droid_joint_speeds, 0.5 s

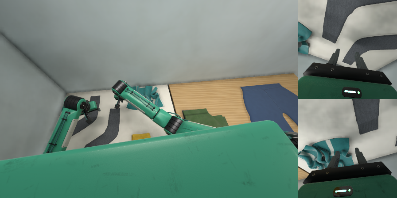R joints 29 -9 -46 76 7 -95 59, 558 98 908, 18 -1 -98, 21 98 3, 50. L joints 2 29 -13 114 26 -93 36, 492 308 936, 26 -2 -97, -22 97 -7, 50. Torso joints 833. Base. Camera 120 -7 1610, 52 -8 -85, -14 -99 0

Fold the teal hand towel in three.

[0.00, 0.00, 0.00, 0.00, 0.00, 0.00, 0.00, 0.54, 0.00, 0.00, 0.00, 0.00, 0.00, 0.00, 0.00, 0.54, 0.000, 0.000, 0.000, 0.000]
